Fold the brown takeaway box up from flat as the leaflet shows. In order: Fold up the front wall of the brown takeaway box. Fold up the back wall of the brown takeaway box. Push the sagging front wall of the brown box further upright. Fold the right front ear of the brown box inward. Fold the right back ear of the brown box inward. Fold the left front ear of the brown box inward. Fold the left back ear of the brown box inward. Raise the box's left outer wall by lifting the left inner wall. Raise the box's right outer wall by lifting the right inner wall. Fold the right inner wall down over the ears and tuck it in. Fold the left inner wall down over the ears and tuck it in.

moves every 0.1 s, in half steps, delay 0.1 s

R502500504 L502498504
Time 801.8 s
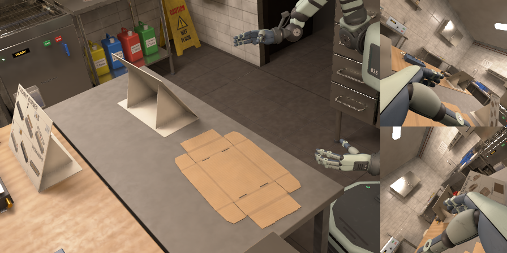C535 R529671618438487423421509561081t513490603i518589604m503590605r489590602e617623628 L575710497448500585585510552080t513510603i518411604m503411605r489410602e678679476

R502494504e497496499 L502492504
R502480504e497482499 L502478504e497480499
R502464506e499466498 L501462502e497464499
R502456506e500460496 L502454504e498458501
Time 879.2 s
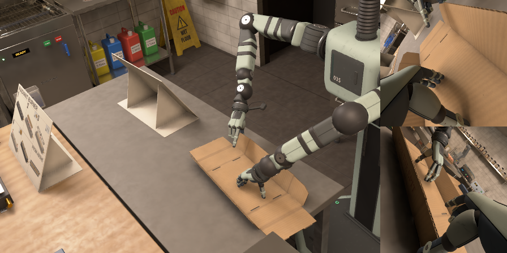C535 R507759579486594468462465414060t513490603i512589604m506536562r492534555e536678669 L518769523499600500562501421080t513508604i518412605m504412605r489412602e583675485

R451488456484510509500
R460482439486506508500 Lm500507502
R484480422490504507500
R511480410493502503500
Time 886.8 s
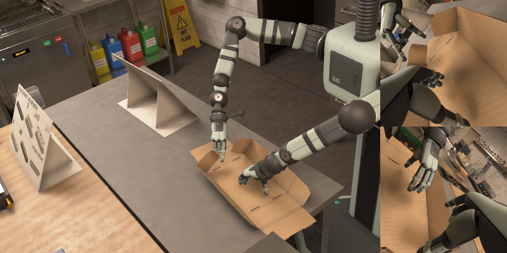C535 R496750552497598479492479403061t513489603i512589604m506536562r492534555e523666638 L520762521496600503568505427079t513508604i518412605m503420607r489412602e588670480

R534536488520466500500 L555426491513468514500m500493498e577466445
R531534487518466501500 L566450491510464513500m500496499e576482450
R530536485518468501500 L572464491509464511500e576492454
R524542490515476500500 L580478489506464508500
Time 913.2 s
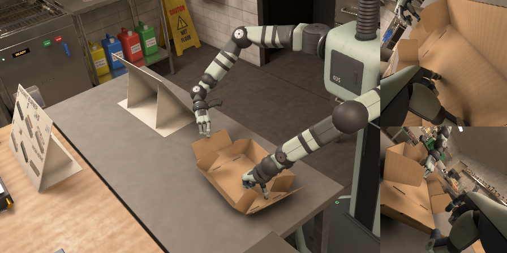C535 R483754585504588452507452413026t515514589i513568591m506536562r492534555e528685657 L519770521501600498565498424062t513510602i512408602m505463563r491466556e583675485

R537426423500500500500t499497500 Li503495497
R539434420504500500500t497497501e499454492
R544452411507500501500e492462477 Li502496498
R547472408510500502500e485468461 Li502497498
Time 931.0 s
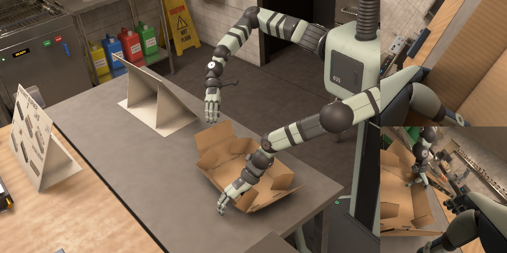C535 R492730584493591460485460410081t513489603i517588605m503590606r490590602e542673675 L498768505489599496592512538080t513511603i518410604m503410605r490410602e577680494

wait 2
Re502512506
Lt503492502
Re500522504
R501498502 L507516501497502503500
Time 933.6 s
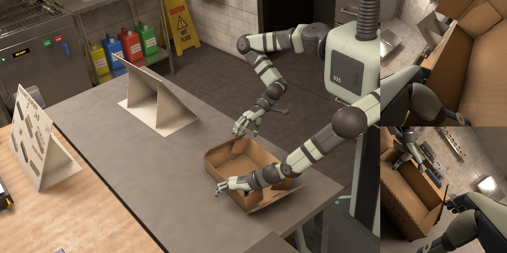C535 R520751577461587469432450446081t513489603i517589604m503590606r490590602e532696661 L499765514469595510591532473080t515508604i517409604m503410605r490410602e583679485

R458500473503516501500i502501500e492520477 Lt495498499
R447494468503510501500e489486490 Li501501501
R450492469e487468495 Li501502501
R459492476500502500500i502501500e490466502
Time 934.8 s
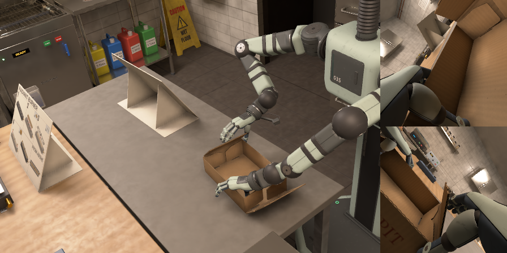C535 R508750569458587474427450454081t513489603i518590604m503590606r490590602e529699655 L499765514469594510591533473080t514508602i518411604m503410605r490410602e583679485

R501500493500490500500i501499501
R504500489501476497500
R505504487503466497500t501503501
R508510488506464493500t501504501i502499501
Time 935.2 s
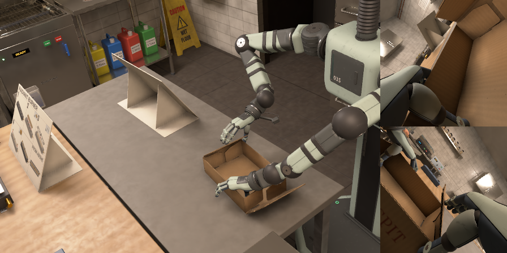C535 R508750568461587470431451447081t512490603i517589604m503590606r490590602e530695658 L499765514469594510591533473080t513508602i518411604m503410605r490410602e583679485

R508514488509466490500t501504501
R508520488512468488500t501505501i503499501
R506524489514474487500t501503500
R505528491516480487500i503497501
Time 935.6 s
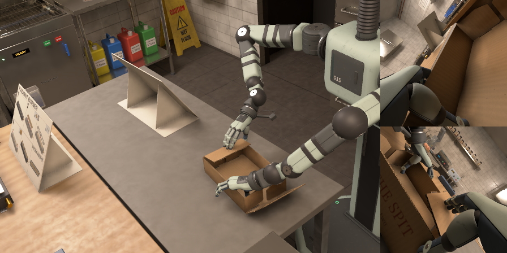C535 R510753566473591468443459429081t513492603i518591604m503590605r490590602e532687663 L499765514469594510590533473080t513508602i518411604m503410605r490410602e583680485

R503530492516484487500
R503530492518486486500m501498500
R502526499517484488500i499503499
R504518509514476492500t499501500r500498501
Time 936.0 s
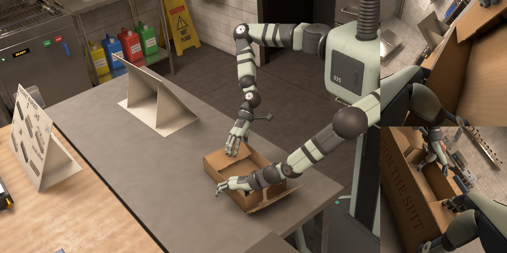C535 R511758565484596476448472420081t514493603i520585606m503590605r489592601e529684660 L499765514469594510590533473080t513508602i518411604m503410605r490410602e583680485

R503514518510468493500r500497501 Li499500500
R501508522507462495500t498501500i499502499r500495502 Li499500500
R495506519505460496500t498501500
R490504513506460498500t498500500r501493502 Li501500500
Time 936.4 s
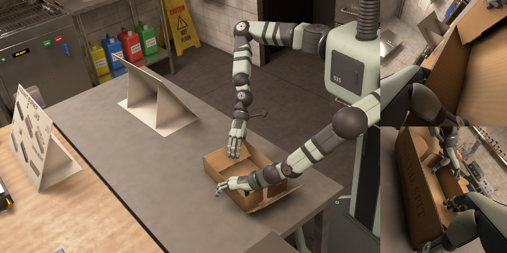C535 R511760568492598479467478408081t514493603i518587605m504590605r489594601e530681660 L499765514469594510591533473080t513508602i517411604m503410605r490410602e583679485

R485506506507462497500t499497500r501493502e491496484 Li501500500
R477506503509464496500t500496501r501493502
R475504502512464497500
R473502498513464499500i500504499r500495501
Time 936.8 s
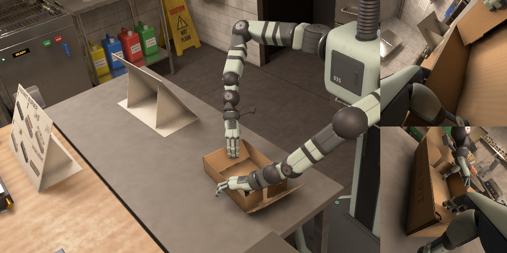C535 R507760570499599484497484401081t512489603i518585605m504589605r491589602e528678656 L499765514469594510590533473080t513508602i518412604m503410605r490410602e583679485

R474504496511464500500
R475506493511462500500r498497501
R475508493511464500500r498499501
R475508491512466502500 Lt496498501i501499500
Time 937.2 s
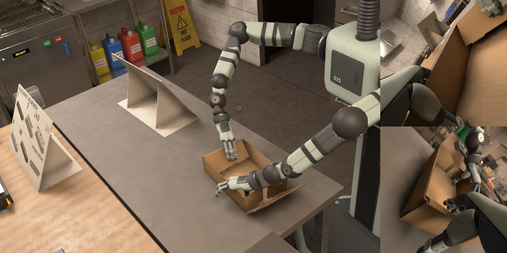C535 R502761569502600491523491403081t513490603i518589604m504589605r490588603e523675645 L499765514469594510590533473080t513508602i518412604m503410605r490410602e583679485

R480506493508474503500
Rr498499500
R498500501502498499500m499500500 Lt496498500i500499500
hold
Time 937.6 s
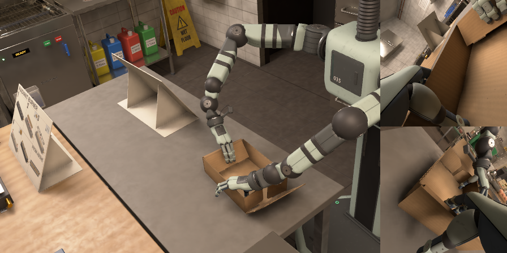C535 R499762568501600494535494406081t513490603i518589604m504590605r490589602e522675639 L499765514469594510590533473080t513508603i518411604m503410605r490410602e583679485

Rm499500501 Lt496498500
R499502498t502512501i500498500m500501500r501500500
Rt503522502i500492502
Rt504535502i501482504
Rt504535499i500498501m500496501r500498500
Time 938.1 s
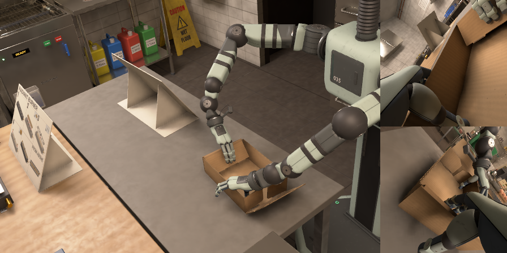C535 R499762568502600495535494406077t514499605i518588604m503591605r490590602e522674639 L499765514469594510590533473080t513508603i518411604m503410605r490410602e583679485

Rt503530497i500494501m500484501r499490501
Rt502520496i499496500m500482501r499482503
Rm499485502r497482502
Rt502516494m499482499r496482500
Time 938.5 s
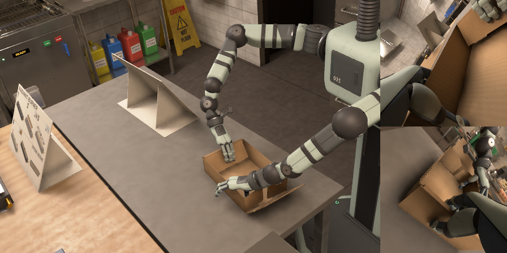C535 R499762568502600495535495406037t518532604i518581606m503582606r489583603e522675639 L499765514469594510590533473080t513508603i518411604m503410605r490410602e583679485

Rt502517492m499482497r496481499
Rm499483497r497482498
Rt502515493m500483495r500482497
Rm501483495
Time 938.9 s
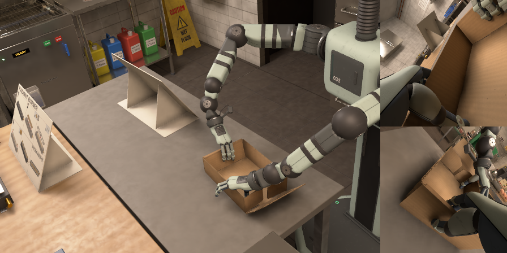C535 R499762568502600495535495407026t517535604i518579606m502568606r484569604e521675639 L499765514469594510591533473080t513508603i518411604m503410605r490410602e583679485

Rt503518492m502485495r502486497
hold
hold
hold
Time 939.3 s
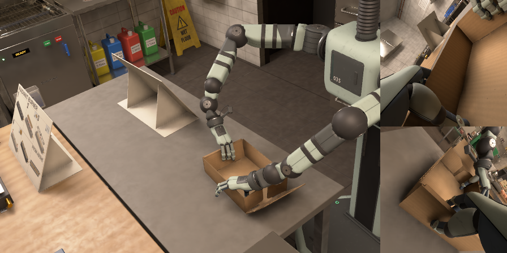C535 R499762568502600495536495407025t517533604i518579606m502563605r483565603e521675638 L499765514469594510591533473080t513508603i518411604m503410605r490410602e583679485

hold
Li499500500
Li499500500
Li500501500
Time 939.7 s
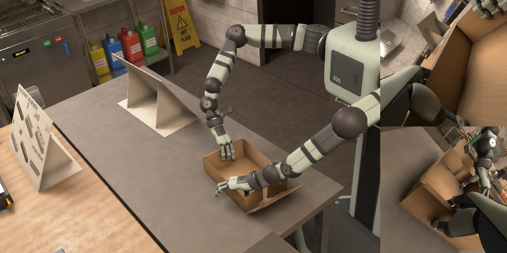C535 R499762568502600495536495407023t517534604i518579606m502561604r483563603e521675638 L499765514469594510591533473080t513508603i517411604m503410605r490410602e583679485

Li501500500
hold
hold
hold
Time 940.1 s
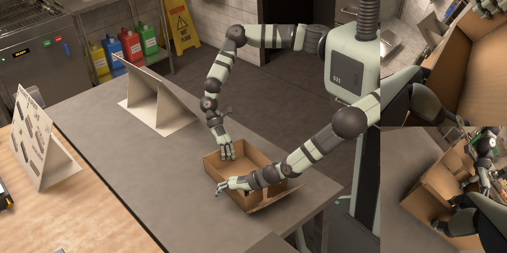C535 R499762568502600495536495407023t517534604i518579606m502561604r483563603e521675638 L499765514469594510590533473080t513508603i518411604m503410605r490410602e583679485

hold
hold
hold
hold
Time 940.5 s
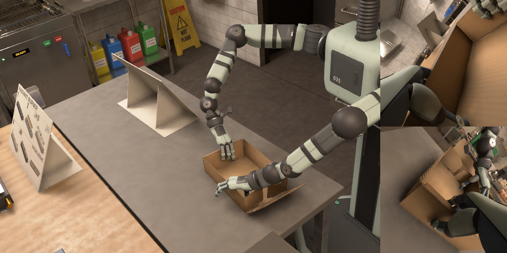C535 R499762568502600495536495407023t517534604i518579606m502561604r483563603e521675638 L499765514469595510591533473080t513508603i518411604m503410605r490410602e583679485

hold
Rt501514494i500503499m501495498r502492498
R503502497t495495501i500500499m501502501r506497499
R502506495i500498499
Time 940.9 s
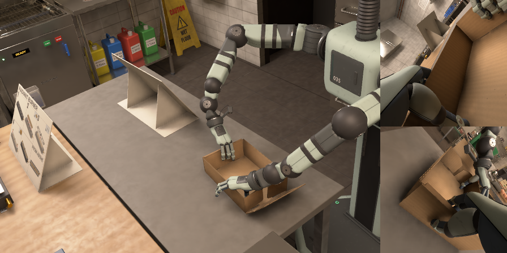C535 R499762568502600495536495407023t518534604i518579606m502560604r484563603e521675638 L499765514469595510591533473080t513508603i518411604m503410605r490410602e583679485

R502510495
R503512497i500495500r502499500 Lt497498500i500501500
R502508499i500495500
Ri500494500
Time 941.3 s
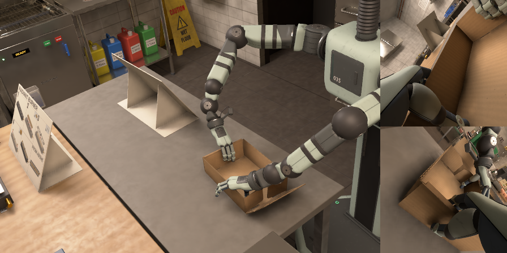C535 R499764567502600495535495406027t513529605i518577605m503562605r489561602e521676638 L499765514469594510590533473080t513508603i518411604m503410605r490410602e583679485

Ri500495500
Ri500495500
Ri500495500
Ri500495500 Li500501500
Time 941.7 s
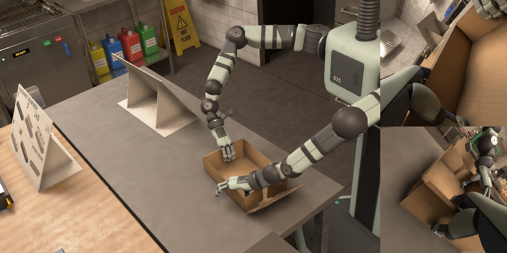C535 R499764567502600495535494406024t513529605i518570605m503562605r490562602e521676638 L499765514469595510591533473080t513507603i518412604m503410605r490410602e583679485

Ri500495500 Li500502500
Ri500495500 Li500503501
Ri500495500 Li500504501
Ri500495500 Li500505502
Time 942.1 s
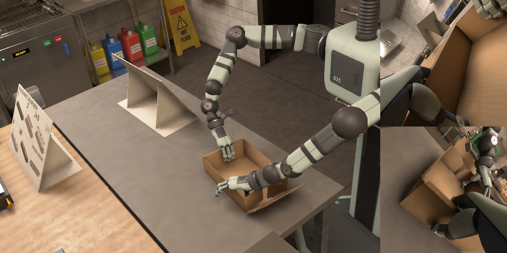C535 R499764568502600495535494406021t513529605i518564605m503562605r490562602e521676638 L499765514469595510591533473080t513507603i518413604m503410605r490410602e583679485

Ri500495500 Li500505501
Ri500495500 Li500504501
Ri500495500 Li500504501
Ri500495500 Li500503501
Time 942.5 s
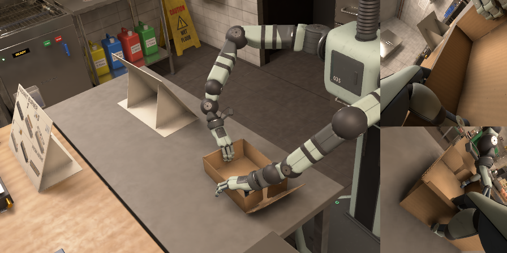C535 R499764568502600495535494406018t513529605i518557605m503562605r490562602e521676638 L499765514469594510590533473080t513508603i517418606m503410605r490410602e583679485

Rt501511496i500494498m500497499r500498499 Li500503501
Rt503523490i500488496m500494498r500496499
Rt504531483i499482493m500491497r500495499
Rt504527486i499483494m500493498
Rt504528484i499482493m501493498r500495499
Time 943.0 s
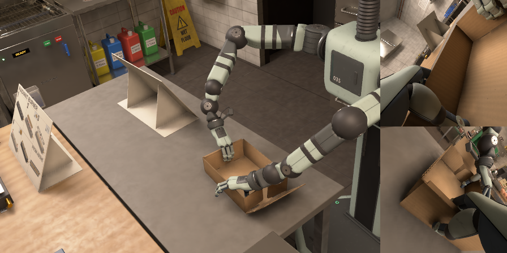C535 R499764568502600495535495406012t513533604i518556605m503559604r490561602e521676638 L499765514469594510590533473080t513508603i517419606m503410605r490410602e583679485

Rt505528482i500484493m501494498r500495499 Li500501500
Rt505530480i500481492m500494498r500495499
Rm500494498
Rt505531480i498480491m500493498 Li500499500
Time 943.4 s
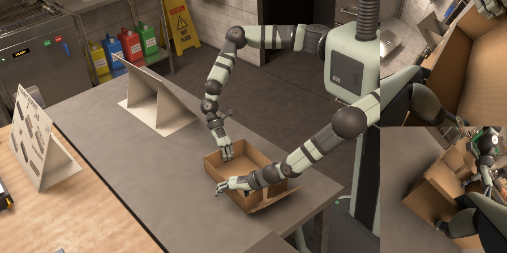C535 R499765568502600495534495406004t513537602i519552604m504556603r489558602e521676638 L499765514469594510590533473080t512508603i517420606m503410605r490410602e583679485

hold
Rt505531479m500493498r500495499
Lt498498500i500501500
hold
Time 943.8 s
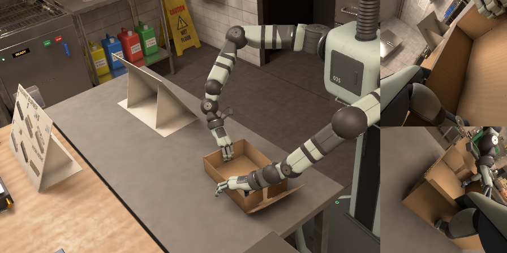C535 R499765568502600495535495406004t512537602i516552604m503555603r489557602e521676638 L499765514469594510590533473080t512508603i517419606m503410605r490410602e583679485

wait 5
Lt499498500
hold
hold
Li500502501
Rt507531480m500493497r501494498 Lt499498501
hold
Li501502500
Li501501500
Li501499500
Li500498500
R499496494503500503500t504518491i501489496m501496498r500497499 Li500499499
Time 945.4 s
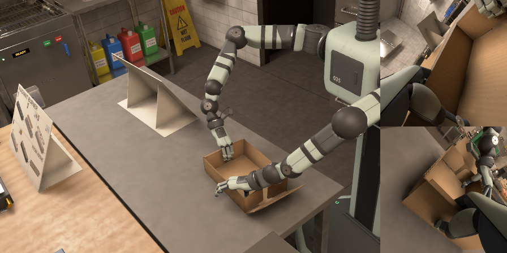C535 R499765568502600495535495406004t512537603i516552604m503555603r489557601e521676638 L499765514469594510590533473080t513508603i518419606m503410605r490410602e583679485

R498494490509498505500t500502500i500499500m500499500r500499500
R496494486511498506500t500499500i500501500m500501500r500501500 Li500500499
R494492487513496505500 Li500499500
R494492487514496507500t500501499i499501500m500502500r500502500 Lt499498500
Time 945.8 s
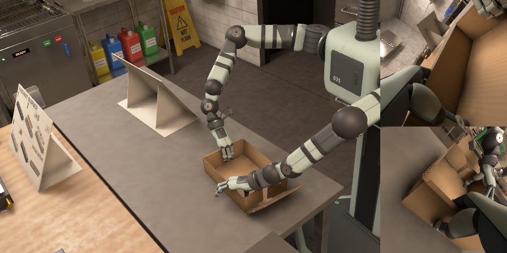C535 R499764568500600500536500407008t512533604i516552604m503555603r489557602e521674635 L499765514469594510590533473080t513508603i518418605m503410605r490410602e583679485

R494494487514496507500i500501500m500502500r500502500 Li500501500
R495494489516498506500t499499499i499505500m500505500r500505500 Li500502500
R495494489516498506500t499490499i501509501m500508501r500507500
R496482491508498503500t500485500 Li500504501
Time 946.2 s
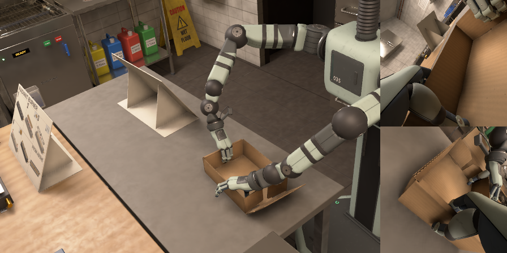C535 R498763566495599511538512408012t513531604i516554604m503558603r489560602e520671629 L499765513469595510591533473080t513507603i518418605m503410605r490410602e583679485

R497460497492504497500t500484500i502505501m500504502r500502500 Li500504502
R497442503476510491500t501492501i501501500e506498560 Li500505502
R496436511469514489500t500499501i501499500m500499501r500498501 Li500502501
R495446519469512489500m501498500r500497501 Li500501500
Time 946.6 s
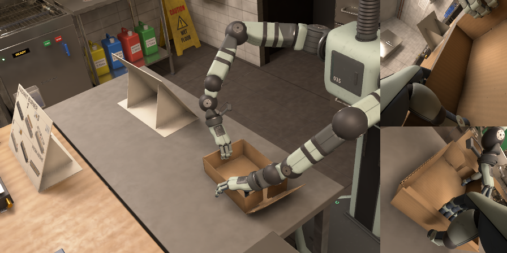C535 R497756565497600507536507407034t512516604i517562605m503564605r489565602e521668632 L499765513469595510590533473079t514507603i517420607m503410605r490410602e583679485

R497466529474502490500m501497500 Li500499499
R498494531482496493500t500501500r500498500 Li500498499
R500518520m500498500 Li500497499
R499534507
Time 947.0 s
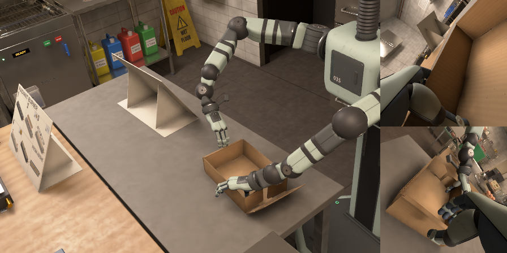C535 R496748570504599488533487406031t512518605i517561605m504562605r489562603e524670645 L499765513469594510590533473079t513507603i517421606m503410605r490410602e583679485

R497540503
R498540505
R497540508i500501501
hold
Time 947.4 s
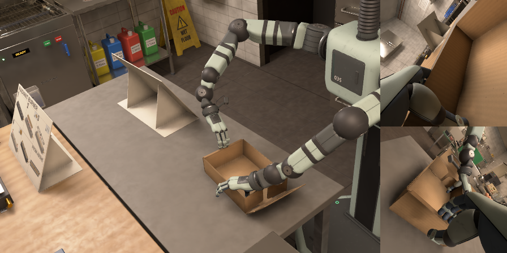C535 R496751571504599484534484407029t512518604i518560604m504559603r489562602e523673645 L499765513468594510590533473079t513506603i517418606m503410605r490410602e583680485

Rm499502503 Li501501500
Rm499502504 Li501502500
Ri500502501 Li501502501
Ri500502502 Lt500501500i500503501
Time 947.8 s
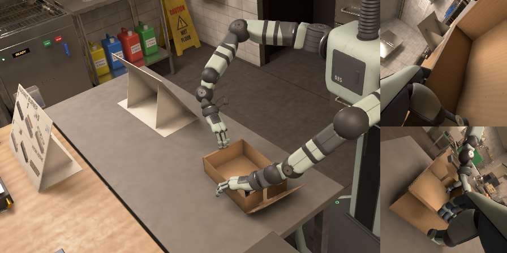C535 R496751571504599484534483407029t512518604i518560605m504560603r489562602e523673645 L499765513468594510590533473078t513506603i518419606m503410605r490410602e583680485

Rm499503505 Li500504501
Rm498503505 Li500502500
Lt501500500i500501500
Rm498503505
Rm498504505 Li500501501
R499528507t500498500i500504500m498506505r500501500 L500518500500496500500
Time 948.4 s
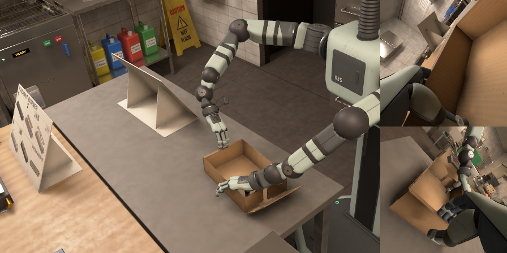C535 R496751571504599483534483408029t512518604i518560606m504560604r489562602e524673646 L499765513468594510590533473078t513506603i517420606m503410605r490410602e583680485

R500496504508506499500t500495500i500509500m498511505r500505500 L498516496499484498500i500501500
R504470489508508499500t500491500i500513499m498516504r500508500 L498512494500474496500
R517458453508508499500t500489500i500511499m499519501r500510500 L499508494499466494500i500496499
R533464420509506501500t500488500i500509499m501510497r500511500 L501504493499462494500i500491498
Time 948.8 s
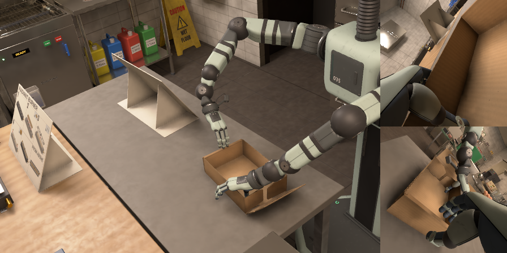C535 R497747567504599487530486406050t512511605i518571606m501574609r489569602e524669645 L498766512472596504595528488079t512508603i517421606m503410605r490410602e582677486

R543492403511506504500t500488500i500508500m502506497r500512500e485494439 L501498493499462494500i500491498e491500510
R544522405511504504500t500488500i500510500m502505498r500512500 L502482495500466496500
R540562431513498505500t500488499i500510500m501508499r500512500 L503442497499480498500t501502501i500497499
R530588459513496505500t500489499i500510499m500509500r500510500 L504406500499496503500t500504501
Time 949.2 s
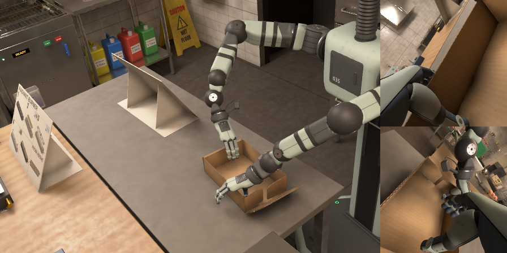C535 R504749551502600494528493404071t512498605i518581606m503581606r489581603e522669636 L498764511476597498597525509080t513506603i517412604m503410605r490410602e581676488

R520590481511496504500 L510390498498506505500
R510578493506498504500m500504499 L525398492498510505500e541434469
R503562503505500502500 L554420473501516506500
R501548506505500502500 L579446457501522506500
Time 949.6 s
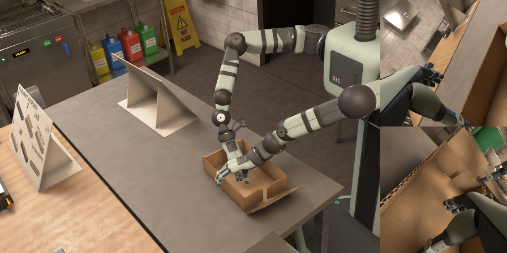C535 R507767547500600501530501405081t512489603i518588605m503589605r489590603e520676623 L501742509472596498596528504080t513510603i518411604m503410605r490410602e587661484

R501524502 L596468445501524508500
L599482442503524507500
Rm499500502 L598488440502522506500
L596488439501522506500e621512441
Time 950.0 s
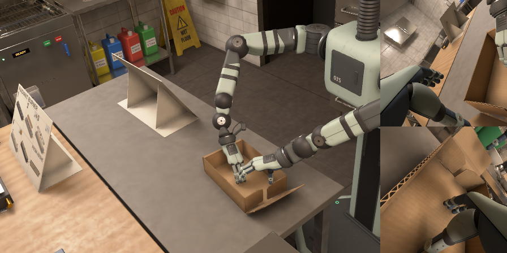C535 R507769547499600500530500405081t512489603i517588605m504590603r489590603e519678622 L521735498467594504594533489080t513510603i518411604m503410605r490410602e607655469

Ri500502499m499500503 L592492436501522506500e623520451
L588500432501520502500e611526465
Rm499501503 L579514425499518498500e595520479
L567528417499514494500e571522487
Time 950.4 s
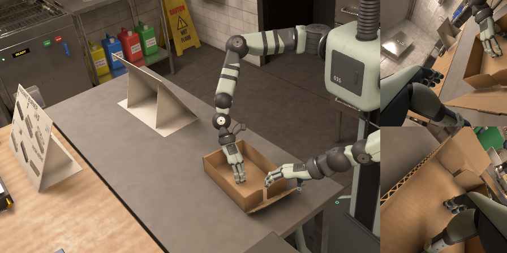C535 R507769547499600499530499405081t512489603i517587605m504589604r489590603e519679623 L540734485465593509590536475080t513510603i518411604m503410605r490410602e633659458

Ri500503499 L558544416499512492500
Rm498502502 L546560426499510492500
Ri500502499 L529584451497510493500
L511596480498508494500
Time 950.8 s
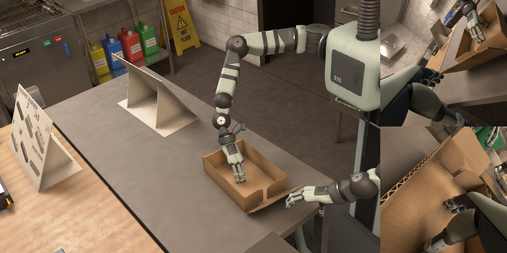C535 R507768547499600498530499405081t512489603i517589604m504589605r489590603e519679623 L552745469470595511589532467080t513510603i518411604m503410605r490410602e644664456

Rm498503502 L494588507
L486566519499502498500
L489534516
Rm497504501
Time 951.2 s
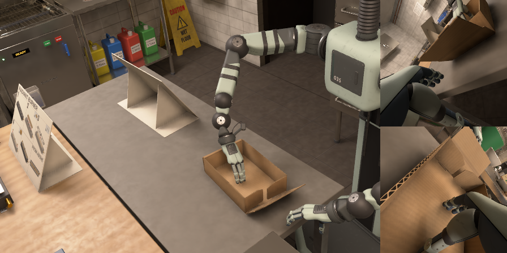C535 R507768547499600498530498405081t512489603i517585605m504588606r489590603e519679623 L552761470473596511588529463080t513510603i518411604m503410605r490410602e634672455

hold
Rm497504500
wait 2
Rm497504500
Rm497504500
hold
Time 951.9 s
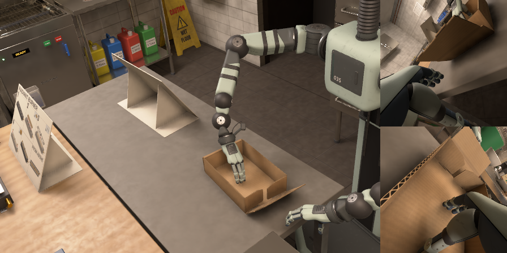C535 R507769547499600498530499405081t512489603i517585605m504589605r489590603e519679623 L551761470473596511588529463080t513510603i518411604m503410605r490410602e633672455

hold
Rm496504501
hold
hold
Rm497505501
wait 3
Rm497505500
hold
L499500503t499495501i500505501m500502500r500502500
L485490522502510506500t499491501i500509501m500505500r500505500
L471478545505522511500t499489501i500511501m500508500r500509500
L463460560507528512500t500489500i500511500m500510500r500510500
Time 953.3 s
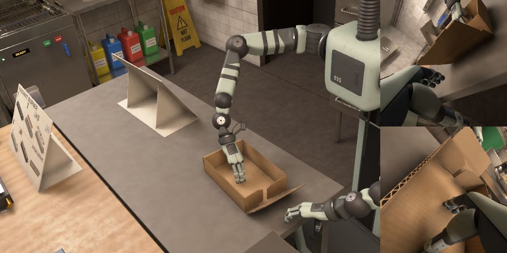C535 R507769547499600498531499405081t512489603i517586605m503590605r489590603e519679623 L549760473471595513586532459076t513504604i517418605m503413605r490413602e632672455

L463448562507528512500t500490500i500505500m500511500r500511500
Rm497505501 L462446564507528512500t500496500i500505500m500511500r500511500
L461454567509530511500t500496500i500504500m500505500r500505500e466500508
L459466572508530509500i500504500m500505500r500504500
